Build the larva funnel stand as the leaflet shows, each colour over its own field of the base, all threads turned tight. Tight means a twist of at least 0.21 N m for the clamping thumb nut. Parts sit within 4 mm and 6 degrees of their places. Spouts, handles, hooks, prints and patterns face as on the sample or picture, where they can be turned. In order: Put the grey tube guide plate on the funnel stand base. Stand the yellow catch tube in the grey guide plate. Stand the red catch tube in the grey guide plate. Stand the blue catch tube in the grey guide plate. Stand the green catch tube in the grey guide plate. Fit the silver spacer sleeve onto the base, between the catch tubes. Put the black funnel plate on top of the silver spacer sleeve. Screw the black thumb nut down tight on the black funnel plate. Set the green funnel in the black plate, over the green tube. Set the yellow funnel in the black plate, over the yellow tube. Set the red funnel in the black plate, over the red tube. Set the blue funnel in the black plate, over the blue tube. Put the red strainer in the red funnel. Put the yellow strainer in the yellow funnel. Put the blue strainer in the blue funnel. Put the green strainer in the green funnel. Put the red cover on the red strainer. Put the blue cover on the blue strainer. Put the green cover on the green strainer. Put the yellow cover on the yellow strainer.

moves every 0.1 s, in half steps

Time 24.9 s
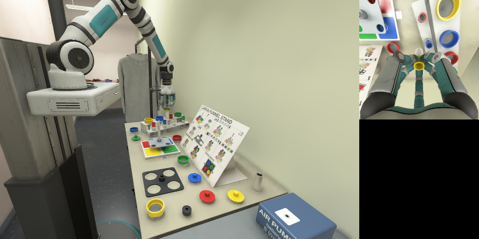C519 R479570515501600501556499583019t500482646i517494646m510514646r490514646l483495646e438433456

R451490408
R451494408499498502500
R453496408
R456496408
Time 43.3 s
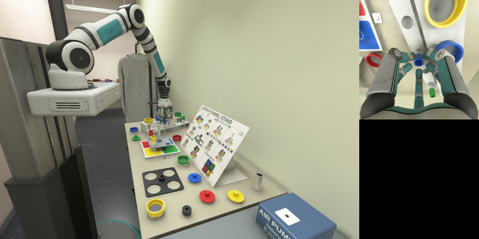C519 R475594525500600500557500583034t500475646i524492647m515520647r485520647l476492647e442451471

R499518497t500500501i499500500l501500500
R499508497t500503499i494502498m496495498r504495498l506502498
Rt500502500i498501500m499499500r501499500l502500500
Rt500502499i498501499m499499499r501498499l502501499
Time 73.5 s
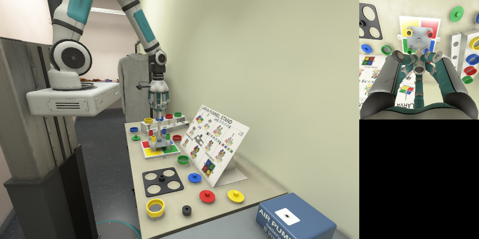C519 R473558465500600500551500586020t500482646i518494646m511515646r489514646l483494646e426414425

R500508496
R498510495
R497510496
R499510497
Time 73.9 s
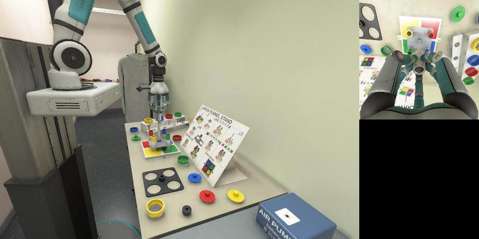C519 R473560465500600500551500586020t500482646i518494646m511515646r489514646l483494646e427415427

R499510497
R498508499
R498508499
R499510497
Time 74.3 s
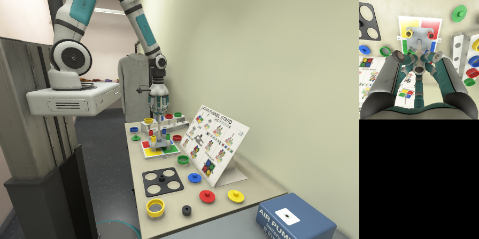C519 R473563465500600500551500586020t500482646i518494646m511515646r489514646l483494646e429416428

R499510497
R499510497
R499510497
R499508497
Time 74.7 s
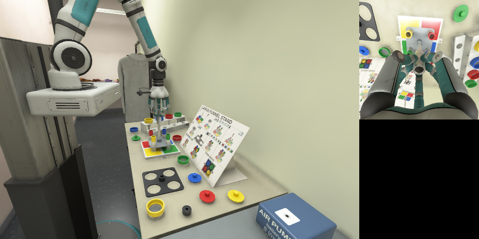C519 R474565465500600500551500586020t500482646i518494646m511515646r489514646l483494646e431417430

R498508499
R496508498
hold
R499500497
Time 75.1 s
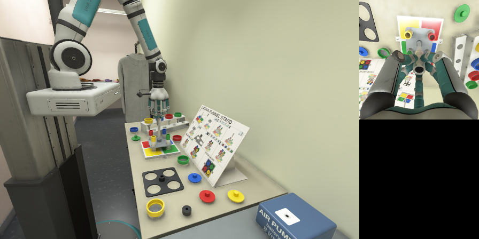C519 R473567465500600500551500586020t500482646i518494646m511515646r489514646l483494646e432418431

hold
hold
R499502497
R499508497
R499522497
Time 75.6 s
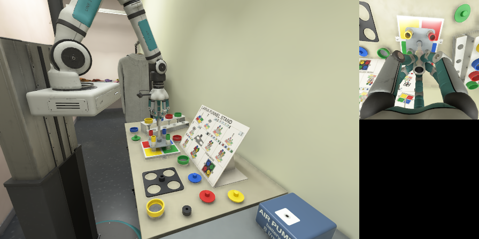C519 R474568465500600500551500586020t500482646i518494646m511515646r489514646l483494646e433418431

R499534497
R499548497
R498556499
R498556499
